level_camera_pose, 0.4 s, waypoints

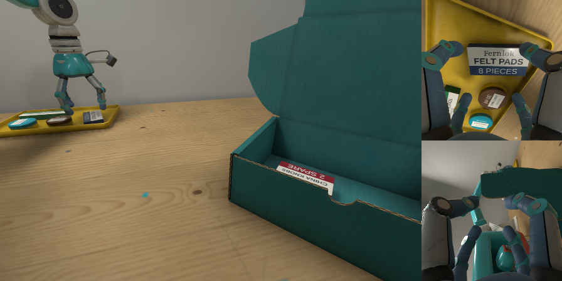R 358 -89 153, -82 10 57, -36 68 -64, 46, tips 0 -30 123, 29 0 124, 0 30 123, -29 0 123. L -339 150 480, -1 100 0, 98 1 -20, 86, tips 0 50 123, 51 0 123, 0 -49 123, -50 0 123. Base. Head 32 29. Camera 200, 0 48 88, 100 0 0
R589478288418510557464568436046t500500500i500500500m500500500r500500500 L415537370499600500598501480086t500500500i500500500m500500500r500500500 B500500500 E500500

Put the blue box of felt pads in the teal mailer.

R589478288418510557464567436046 L417544370499600500598501479076t500498500i494500500m500508500r508500500
